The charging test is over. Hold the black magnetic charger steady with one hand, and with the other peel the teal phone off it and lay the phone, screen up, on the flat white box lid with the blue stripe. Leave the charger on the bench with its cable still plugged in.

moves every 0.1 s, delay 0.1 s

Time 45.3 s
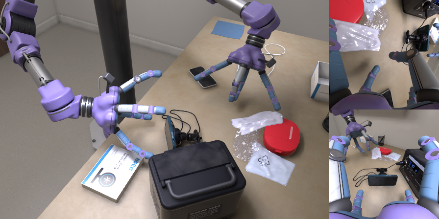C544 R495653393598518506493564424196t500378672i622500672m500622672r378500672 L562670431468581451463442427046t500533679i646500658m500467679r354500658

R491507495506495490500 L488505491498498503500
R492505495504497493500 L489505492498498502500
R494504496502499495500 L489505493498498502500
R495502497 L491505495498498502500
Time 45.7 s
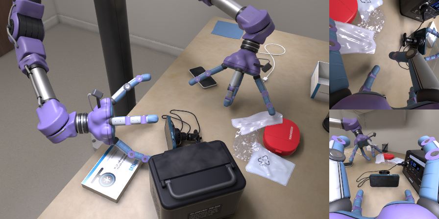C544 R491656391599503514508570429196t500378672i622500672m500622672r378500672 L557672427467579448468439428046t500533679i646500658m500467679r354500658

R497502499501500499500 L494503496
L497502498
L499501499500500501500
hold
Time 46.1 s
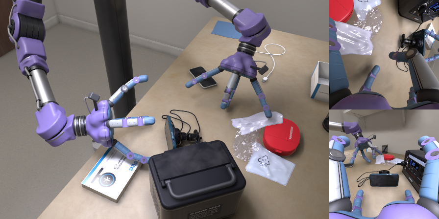C544 R491656391599501514509571430196t500378672i622500672m500622672r378500672 L555673426466578447470437428046t500533679i646500658m500467679r354500658

hold
hold
R504502500
R508505501 L500500500
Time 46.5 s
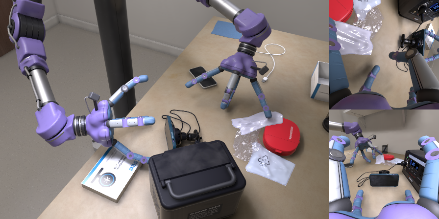C544 R491656391599502514508571430196t500378672i622500672m500622672r378500672 L555673426466578447470437428046t500533679i646500658m500467679r354500658

R515507503
R520508504
R523507504499501501500
R523504503
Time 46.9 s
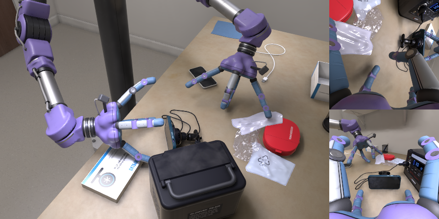C544 R499660393599502513508571430196t500378672i622500672m500622672r378500672 L555673426466578447470437428046t500533679i646500658m500467679r354500658

R518502502
R512502502
R506500501
R503500500
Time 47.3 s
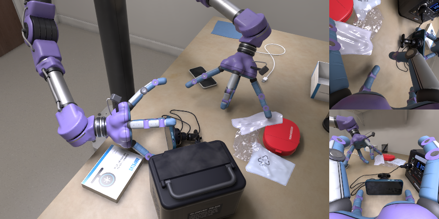C544 R505660393599502513508570429196t500378672i622500672m500622672r378500672 L555673426466578447470437428046t500533679i646500658m500467679r354500658

hold
hold
hold
Rt500512507i488500507m500488507r512500507
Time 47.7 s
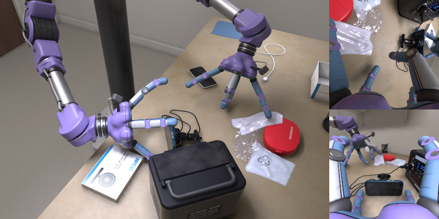C544 R505660393599502513508570429196t500378672i622500672m500622672r378500672 L555673426466578447470437428046t500533679i646500658m500467679r354500658

hold
Rt500511506i488500506m500488506r512500506
Rt500506502i489500503m500489503r511500503
Rt500505501i491500501m500491501r509500501
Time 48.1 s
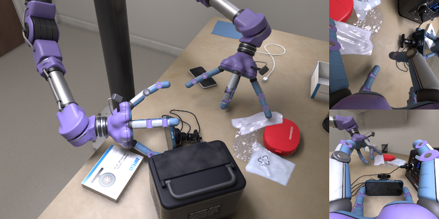C544 R505660393599502513507570429196t500391679i608500679m500609678r391500678 L555673426466578447470437428046t500533679i646500658m500467679r354500658

Rt500504500m500499500r501500500
Rt500505500
Rt500498500i493500502m499489503r511501503
Rt500506503i480500505m499474506r526501506
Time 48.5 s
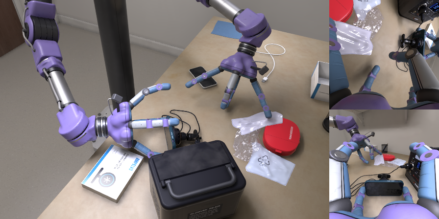C544 R505660393599502513507570429192t500397679i601500679m500607678r392499678 L555673426466578447470437428046t500533679i646500658m500467679r354500658

Rt500515505i466500505m500461506r539501506
Rt500517504i470500503m498463505r537502505
Ri482500501m494468504r532506504
Rt500501500i498500500m490477503r523510503
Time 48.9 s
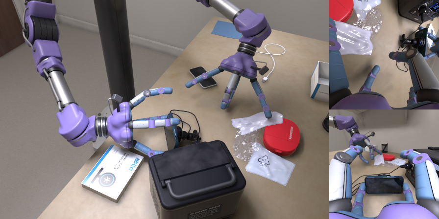C544 R505660393599503513507570429165t500410684i570500684m511594681r406489681 L555673426466578447470437428046t500533679i646500658m500467679r354500658

Rt500487495i533500495m490509497r491510497
Rm488511496r489511496
Rt500490496m488510496r489512496
Rt500495499m491504498r496509498
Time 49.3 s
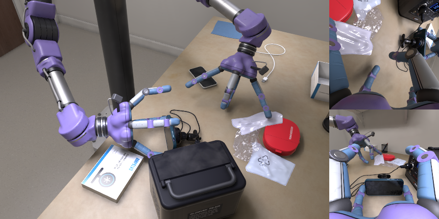C544 R505660393599503513507570429186t500400679i596500681m503605678r395497678 L555673426466578447470437428046t500533679i646500658m500467679r354500658

Rm492500500r500508500
Rt500499500m493498500r503506501
Rt500501500m494496501r504505502
R501502503m495495501r506505502
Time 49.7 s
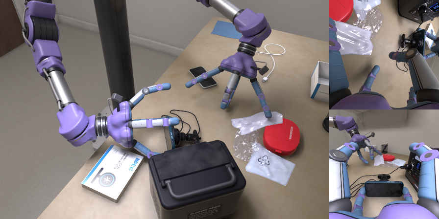C544 R505660393599502513508570429191t500397679i601500679m499608676r391501676 L555673426466578447470437428046t500533679i646500658m500467679r354500658

R504502506m495494502r508504502
R509502512m495492503r509504503
R514501520501502499500m495491503r509504503
R516501524501505498500m495490503r509504503
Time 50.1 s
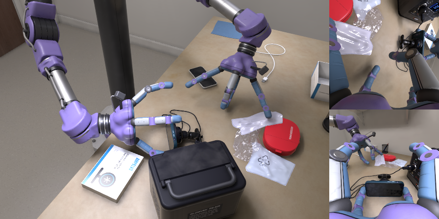C544 R508660398599502512507570429191t500398679i601500679m500608677r394501677 L555673426466578447470437428046t500533679i646500658m500467679r354500658

R516501524500508497500m494489504r510503503
R515501521500509497500m494488504r510503503
R512500518500510497500m494487504r511504503
R510500516500511496500m494486504r511504503
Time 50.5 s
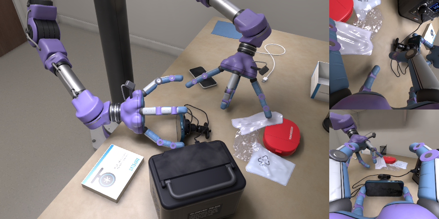C544 R514660405600499501501570428189t500398679i601500679m500607678r395500678 L555673426466577447470437428046t500533679i646500658m500467679r354500658

R510500514500511496500m494486503r512505503
R510500514500511496500m494485503r513505503
R510500514500510496500m494485503
R509500514500510497500m493485503r514506503
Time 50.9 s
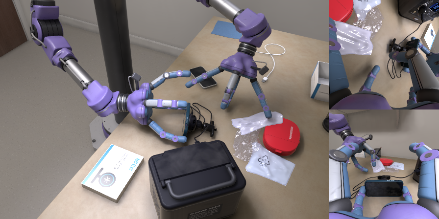C544 R519660411598494483492569429187t500398679i601500679m501605678r395498678 L555673426466577447470437428046t500533679i646500658m500467679r354500658

R509500514500511497500m493484503r515507503
R510500515499511497500r516508503
R511500516499510497500m493484503
R513500517500510497500m492483503r516508503
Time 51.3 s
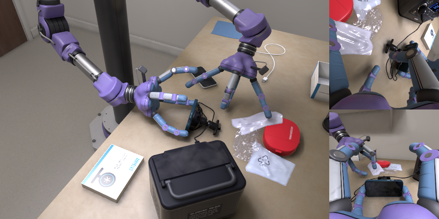C544 R522660416595490469484569430187t500398679i601500679m501604678r395498678 L555673426466578447470437428046t500533679i646500658m500467679r354500658

R515500521500510497500r517509503
R516500521500508497500m491482503
R514500518500504498500r518510504
R509500513500501499500
